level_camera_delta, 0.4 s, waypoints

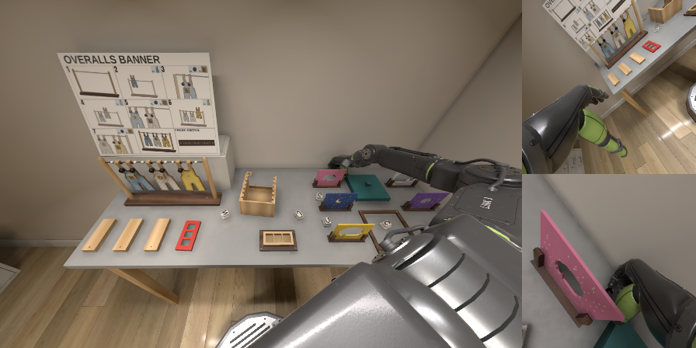R 341 566 574, 0 100 0, -39 0 92, 3, tips 18 33 106, 18 59 108, 6 43 72, -10 40 64, -21 39 57. L -571 323 -54, 1 100 1, -11 1 -99, 96, tips 15 12 123, 21 -106 124, 4 -106 125, -13 -107 122, -28 -104 102. Base. Head -30 44. Camera 563, 0 69 72, 100 0 0

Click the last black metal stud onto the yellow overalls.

R502471497500499500497t500505498i501493497m500500495r500500495l501501497 L500500500500500500500 B500500500
